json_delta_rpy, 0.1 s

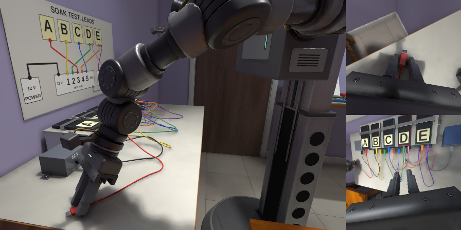R 504 -234 305, 39 29 -87, 0 -95 -31, 17. L 680 412 17, 40 29 -87, 58 -81 0, 25. Base. Camera 515 772 321, -8 -95 -29, -100 8 2

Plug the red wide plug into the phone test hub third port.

{"left": {"position": {"x": 0.2, "y": -0.1, "z": -0.8}, "rotation": {"roll": 0.0, "pitch": 0.1, "yaw": -0.5}, "grip": 0.00}}
